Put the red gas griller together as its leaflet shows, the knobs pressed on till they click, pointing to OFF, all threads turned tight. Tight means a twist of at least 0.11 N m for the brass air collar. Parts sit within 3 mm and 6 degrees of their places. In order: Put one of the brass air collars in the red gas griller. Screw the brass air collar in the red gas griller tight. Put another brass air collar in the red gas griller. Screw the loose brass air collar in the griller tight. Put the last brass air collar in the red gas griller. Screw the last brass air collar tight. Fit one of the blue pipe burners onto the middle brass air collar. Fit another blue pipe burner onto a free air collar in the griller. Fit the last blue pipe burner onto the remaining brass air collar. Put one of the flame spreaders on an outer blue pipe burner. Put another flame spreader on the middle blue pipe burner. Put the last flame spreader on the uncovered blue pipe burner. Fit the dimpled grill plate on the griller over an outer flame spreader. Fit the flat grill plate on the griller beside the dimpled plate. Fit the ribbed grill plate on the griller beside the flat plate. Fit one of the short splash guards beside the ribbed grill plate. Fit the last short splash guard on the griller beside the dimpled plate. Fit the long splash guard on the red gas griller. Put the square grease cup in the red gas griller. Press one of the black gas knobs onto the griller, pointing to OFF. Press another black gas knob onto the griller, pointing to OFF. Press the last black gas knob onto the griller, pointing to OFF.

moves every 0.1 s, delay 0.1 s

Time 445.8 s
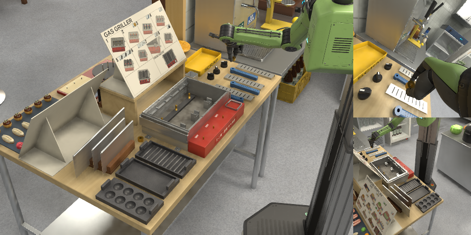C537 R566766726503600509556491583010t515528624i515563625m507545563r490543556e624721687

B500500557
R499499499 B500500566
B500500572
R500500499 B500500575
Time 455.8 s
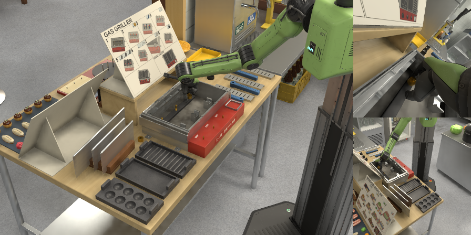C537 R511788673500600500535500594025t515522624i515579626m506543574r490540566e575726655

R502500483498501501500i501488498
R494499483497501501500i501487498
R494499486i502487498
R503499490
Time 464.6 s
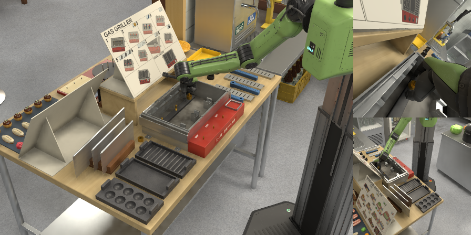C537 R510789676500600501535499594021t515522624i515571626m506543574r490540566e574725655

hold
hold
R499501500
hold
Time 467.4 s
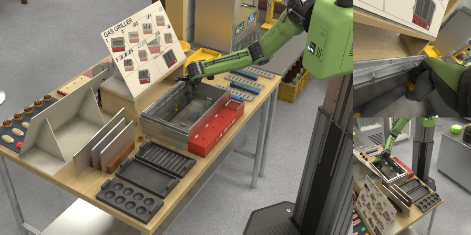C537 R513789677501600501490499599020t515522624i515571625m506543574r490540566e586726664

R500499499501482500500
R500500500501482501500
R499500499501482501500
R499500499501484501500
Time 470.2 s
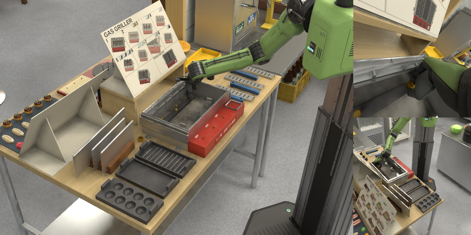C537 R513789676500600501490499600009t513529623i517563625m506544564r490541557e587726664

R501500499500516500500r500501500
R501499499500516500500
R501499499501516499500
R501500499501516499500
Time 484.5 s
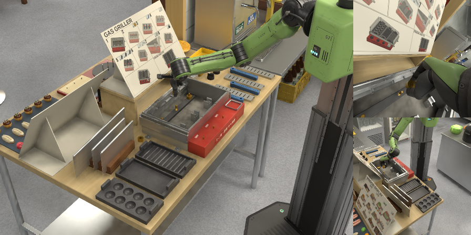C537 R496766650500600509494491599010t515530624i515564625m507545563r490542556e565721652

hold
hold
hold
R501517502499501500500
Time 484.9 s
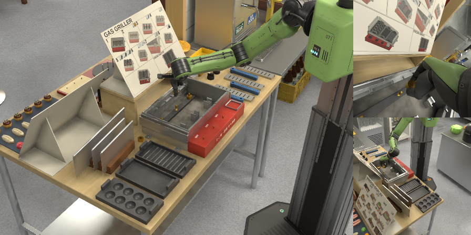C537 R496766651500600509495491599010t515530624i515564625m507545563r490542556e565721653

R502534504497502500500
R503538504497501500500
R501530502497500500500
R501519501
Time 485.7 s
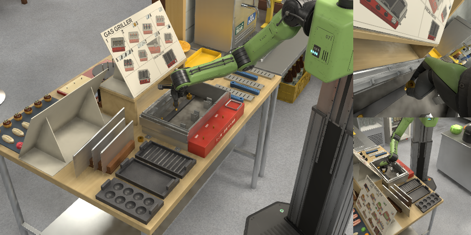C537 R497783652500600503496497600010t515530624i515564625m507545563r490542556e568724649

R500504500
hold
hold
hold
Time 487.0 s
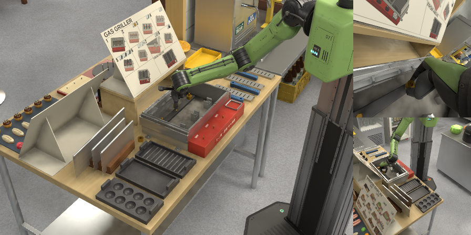C537 R497785652500600503495497600010t516530624i516564625m507546563r490543555e568725649

R500510500499500500500t502519494i503482494
Rt500506499i501494499
R500502499t500499500i500501500
Rt500497500i500502500
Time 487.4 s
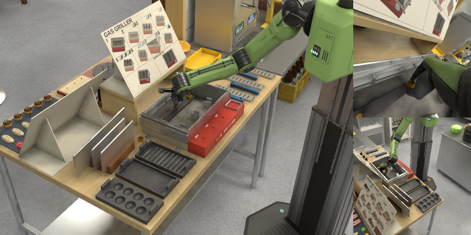C537 R497788652500600501495499600011t515530624i515565625m507546562r490543555e568725648

R500501500500500500500t500496500i500502500
Rt500495500i500503500
Rt500496500i500504500m500499505r500498504
Rt500497500i500503500m500499506r500497506
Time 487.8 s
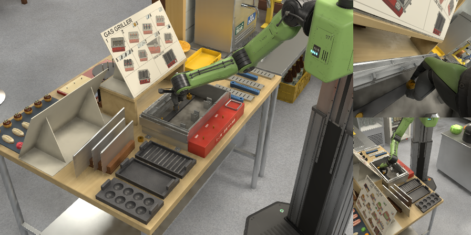C537 R497789652500600501495499600017t515525624i515569625m507545563r490543555e568726648

Rm500500506r500498508
Rm500500506
R499500499500501500500m500499505r500500504
R496500498499507500500m500499504
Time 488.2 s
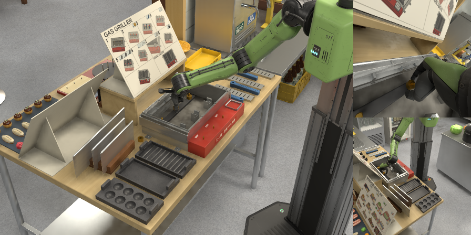C537 R497788652500600501495499600020t515523624i515571626m507544571r490541564e568725648

R494500496499512500500r500500502
R495500493499510500500
R499500490498504501500
R507500491
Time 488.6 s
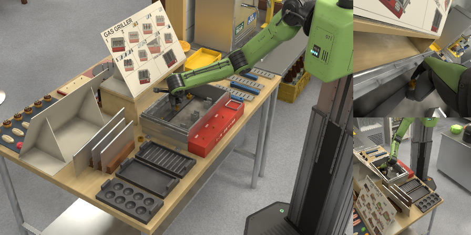C537 R495788650500600500507500600020t515523624i515572626m507544574r490541566e564725644

R514500493500500500500
R515501491i500492499
R510500486499500500500i500490499
R502499483498500501500i500488499
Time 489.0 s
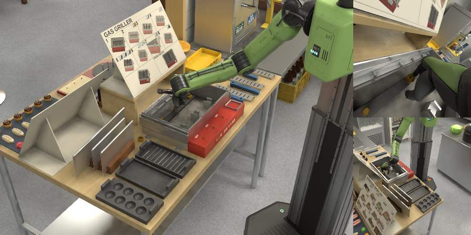C537 R500789647500600499509501600023t515523624i514578626m507544574r490541566e567727644

R497499483497500501500i501487498
R501499488i502488498
R509500497500499499500i501496499
R510502515503499499500i500503501
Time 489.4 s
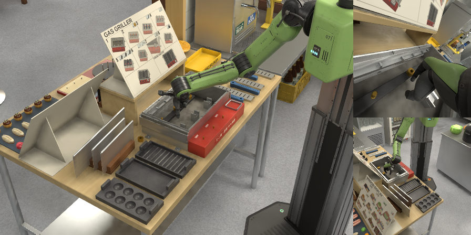C537 R501788642499600497509503600017t515523624i515566624m507544574r490541566e568728642

R502501529505499498500i500505501
R486501525503500499500
R474500512499500500500
R480499498498500501500
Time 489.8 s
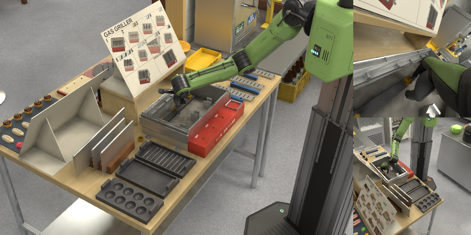C537 R499789651500600501508499600019t515523624i515571625m507544574r490541566e568726645

R494498490498500501500
R508499491
R514500493500500500500
R515500491i499492499
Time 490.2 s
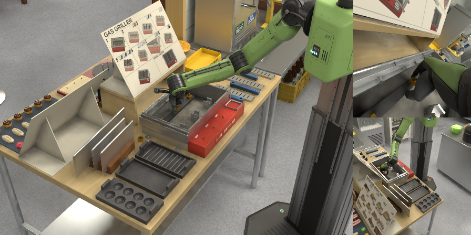C537 R497789649500600499508501600023t515523624i516578626m507544574r490541566e565725643

R510499486499500501500i499490499
R502499483498500501500i500488499
R497499483497500501500i502487499
R501499487i502487499
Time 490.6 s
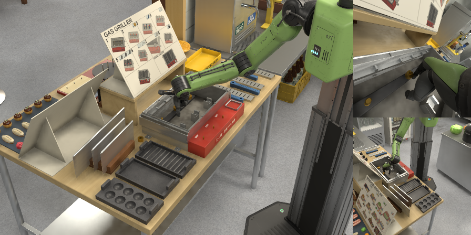C537 R501789645500600498508502600023t515523624i513577626m507544574r490541566e568727643

R509500497500500500500
R511502516504500498500i500502500
R503501529505499498500i500505501
R486500525i500505501
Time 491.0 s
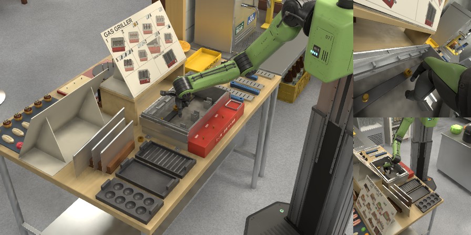C537 R503789646500600500508500600018t515523624i515567625m507544574r490541566e570728644

R474500512499500500500i500503500
R479499498498500501500
R494499490498500501500
R508499491
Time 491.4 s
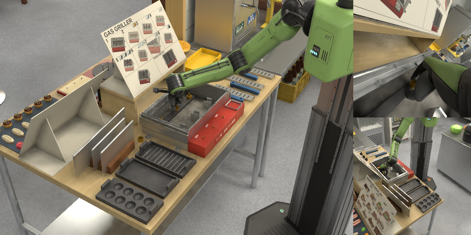C537 R495789650500600499508501600021t515523624i515573625m507544574r490541566e564725643

R514499493i500496500
R515500491i499492499
R510500486i499490499
R502499483498500501500i500488499
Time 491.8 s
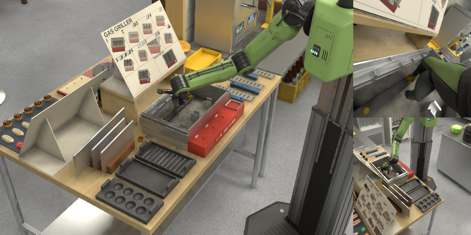C537 R500789647500600499508501600023t515523624i514579626m507544574r490541566e567727644

R496499483497500501500i502487499
R494499488i502486499
hold
R499501499500500500500i500502500
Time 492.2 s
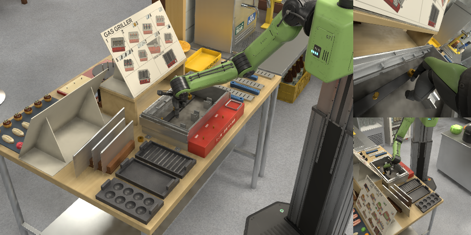C537 R499788642499600496508504600017t515523624i515566625m507544574r490541566e567728642

R501500500i500506500
R503499500i500507501
R508500500501500500500
R513501503502500500500i499506501
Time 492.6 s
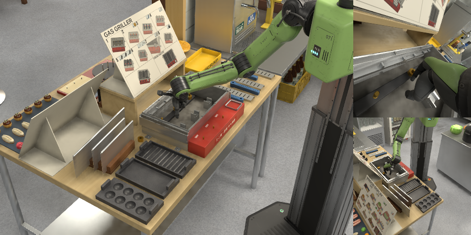C537 R500788641499600496508504600018t515523624i516569625m507544574r490541566e567728642

R510501516504500499500i499503500
R501501528505500498500i499500500
R485501523i500498500
R474500511499500500500
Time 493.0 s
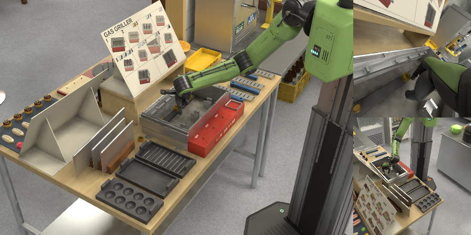C537 R502789650501600502508498600020t515523624i515573626m507544574r490541566e570727646

R480499498498500501500
R494499491498500501500
R508499491
R514499493500500500500
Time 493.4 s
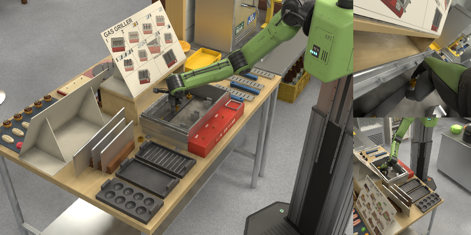C537 R495789649500600499508501600022t515523624i515577626m507544574r490541566e564725643

R515500491500500500500i500492499
R510499486499500501500i500490498
R502499483498500501500i501489498
R497499483497500501500i502488498
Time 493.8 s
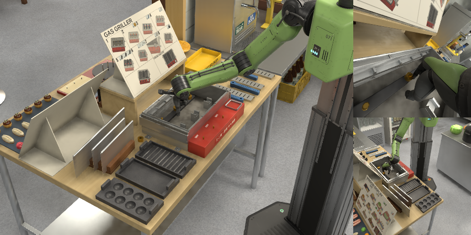C537 R501789646499600499508501600022t515523624i514576626m507544574r490541566e568727644

R501499488i502489498
R509500497500499500500i501495499
R510502515503500498500i500503501
R502501529505500498500i499505502
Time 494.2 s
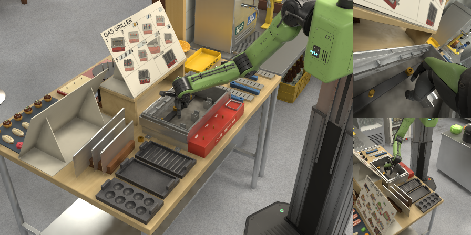C537 R502789642499600498508502600017t515523624i516566624m507544574r490541566e569728643

R486500525
R475500512499500500500
R480499498498500501500
R494499490498500501500
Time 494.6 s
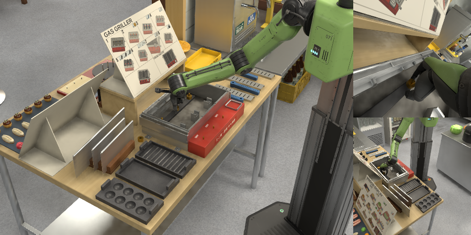C537 R496789651501600500508500600020t515523624i515571626m507544574r490541566e565725644

R507499491
R514499493i501496499
R515500491500500500500i500492498
R510500486i501490498
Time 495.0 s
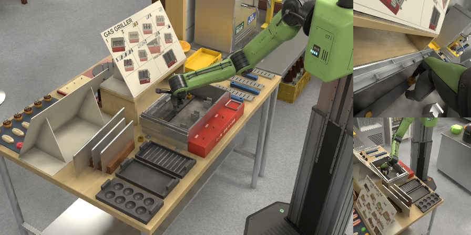C537 R498789648500600499508501600023t515523624i515579626m507544574r490541566e566726644

R502499483498500501500i501488498
R497499482497500501500i502488499
R501499487i502488499
R509500497501500500500
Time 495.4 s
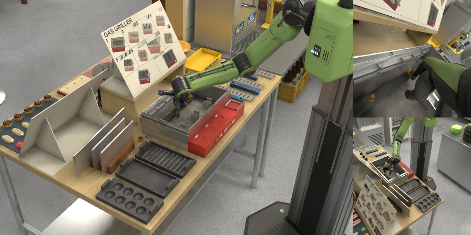C537 R500788642499600497508504600019t515523624i515569625m507544574r490541566e568728642

R511501516504500499500i500502501
R502500529505499498500i500505501
R486500525i499505501
R474500512499500500500
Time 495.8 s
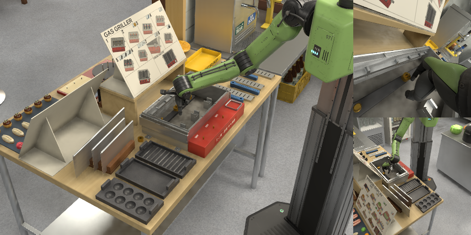C537 R502789650501600502508498600019t515523624i516570625m507544574r490541566e570727646

R479499498498500501500
R494499490498500501500
R508499491
R515500493
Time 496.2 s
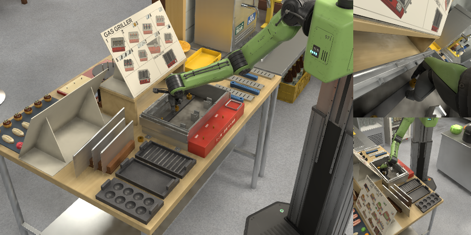C537 R495789649500600499508501600022t515523624i515575626m507544574r490541566e564725643

R515501491i500492499
R510500486i501490498
R502499483498500501500i501488498
R497499483497500501500i502488498
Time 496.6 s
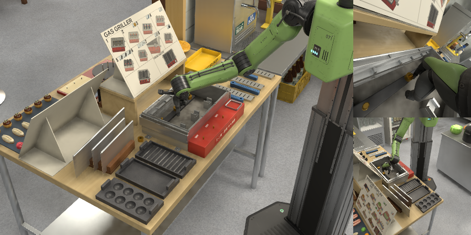C537 R501789646500600499508501600023t515523624i514577626m507544574r490541566e568727644

R501498487i502488499
R509500494500500500500i501496500
R511501500i500503501
Ri500505501
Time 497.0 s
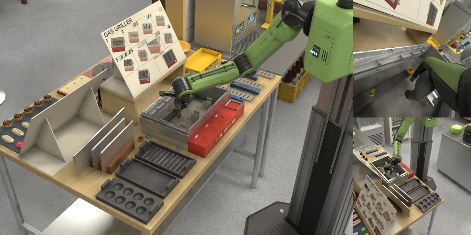C537 R502789641499600497508503600017t515523624i516566625m507544574r490541566e569728643

hold
Ri499502500
hold
hold
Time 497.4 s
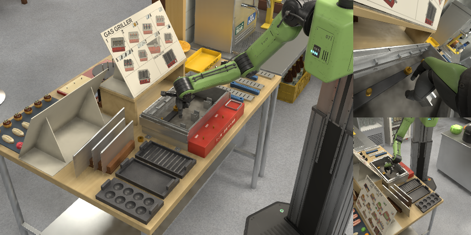C537 R503789642499600497508503600019t515523624i515571625m507544574r490541566e570728643

R500500516503500499500
R498501529505499498500
R485501526503500499500
R475500512499500501500
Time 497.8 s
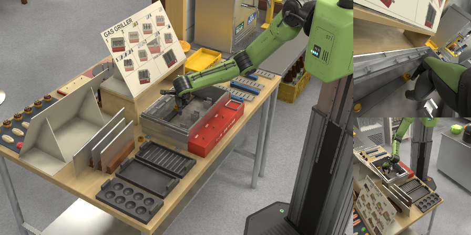C537 R503789648501600501508499600019t515523624i515571625m507544574r490541566e570727646

R480498498498500501500
R494499490498500501500
R507499491
R514499493500500500500i501495500
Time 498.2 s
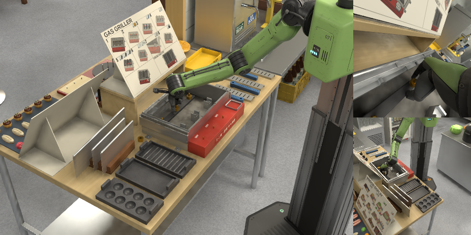C537 R495789649500600499508501600023t515523624i514577626m507544574r490541566e564725643

R515500491i501491499
R510500486499500500500i501490499
R502499483498500501500i501488499
R497499483497500501500i501487499
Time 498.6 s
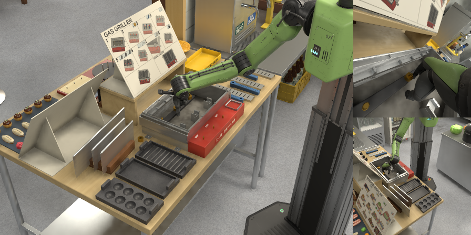C537 R501789646500600499508501600023t515523624i514578626m507544574r490541566e568727644

R501499487i502486498
R509500497500500500500i502492499
R511501516504500499500i500502500
R503501529505499499500i499506501
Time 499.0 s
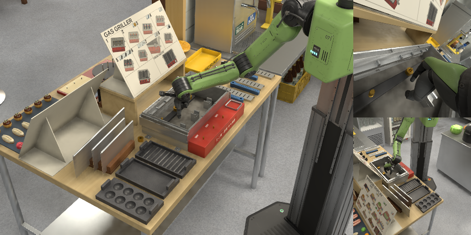C537 R502789642499600498508502600016t515523624i516565624m507544574r490541566e569728643

R486501524
R474500512499500500500
R479499498
R493499490498500501500
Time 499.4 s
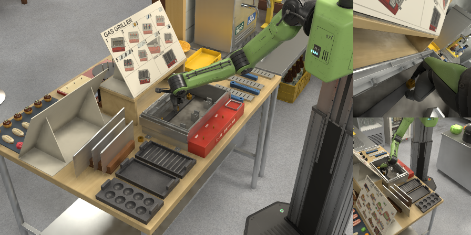C537 R497789651500600501508499600019t515523624i515571625m507544574r490541566e565725644

R508499490
R515499493500500500500
R515500491i501492499
R510500487499500500500i501490499
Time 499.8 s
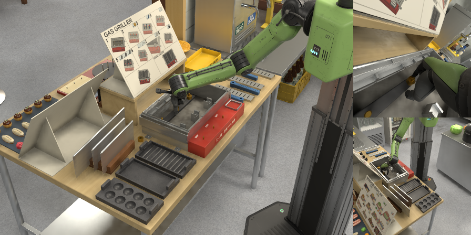C537 R499789648500600499508501600023t515523624i514579626m507544574r490541566e566726644

R502499483498500501500i501488499
R497499482497500501500i501487498
R501499487498500501500i502487498
R509500497501500500500i502494499
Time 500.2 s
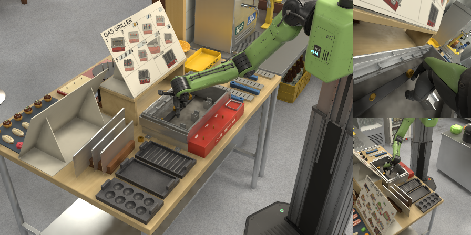C537 R500788643499600497508503600020t515523624i514571625m507544574r490541566e568728642

R511501516504500499500i500503501
R503501529505499499500i499505501
R486501525i499505501
R474500512499500500500
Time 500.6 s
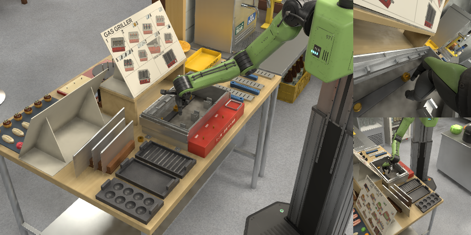C537 R502789649500600502507498600019t515523624i515569625m507544574r490541566e570727646

R479499498
R493499490498500501500
R508499491
R515499493500500500500
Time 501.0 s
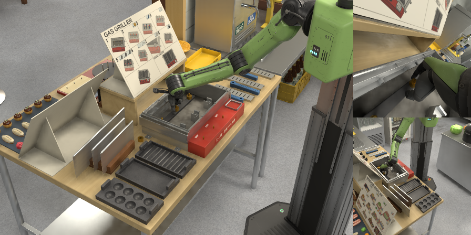C537 R495789649500600499508501600022t515523624i515577626m507544574r490541566e564725643

R515500491i500492499
R510500486499501500500i500490499
R502499483498500501500i501488498
R497499483497500501500i502487498
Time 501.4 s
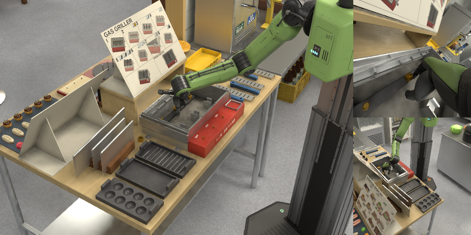C537 R501789646500600499509501600023t515523624i513577626m507544574r490541566e568727644

R501499488i502487498
R509500497500500500500i501495499
R511501516504500499500i500503501
R505501529505499499500i500506501
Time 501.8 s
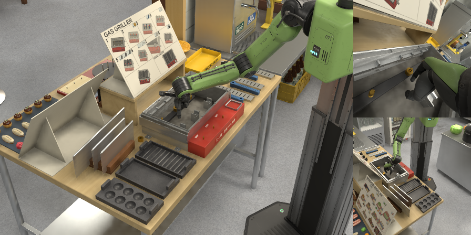C537 R502789642499600498508502600017t515523624i515566624m507544574r490541566e569728643

R501501522504499499500
R499501508
hold
R500499500
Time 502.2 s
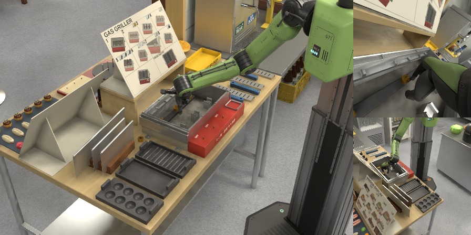C537 R503789650501600502508498600019t515523624i516571625m507544574r490541566e570727647

hold
hold
R501500500
R501500500
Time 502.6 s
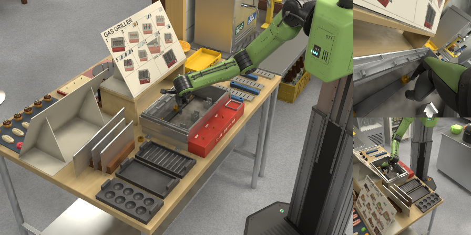C537 R503789650500600502508498600020t515523624i516571625m507544574r490541566e570727647

hold
hold
R486500502499500500500
R474500503498500500500
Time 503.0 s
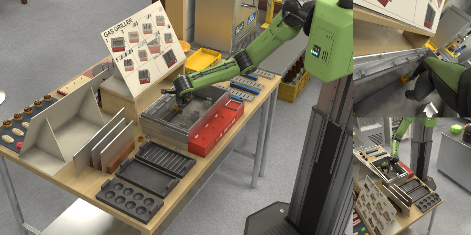C537 R503789651501600502508497600020t515523624i516571625m507544574r490541566e570727647

R478499497497500501500
R493499491
R507499491
R514499493i500496500
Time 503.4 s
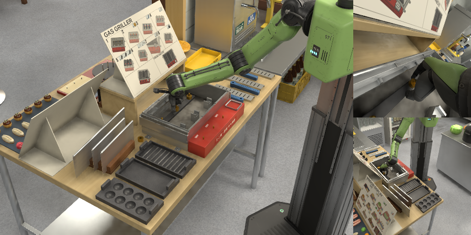C537 R496789649500600499508501600022t515523624i515576625m507544574r490541566e564725643

R515500491i499493500
R510500487499501500500i499490500
R502499484498500501500i500489499
R497499484497500501500i501490499
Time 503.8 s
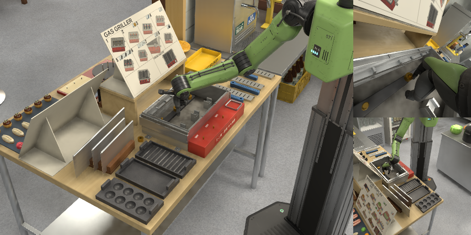C537 R501789646500600499508501600022t515523624i513576626m507544574r490541566e568727644

R501500488i502489498
R510501497500500500500i501495499
R511501515504500499500i500503500
R503500530505499498500i500505501
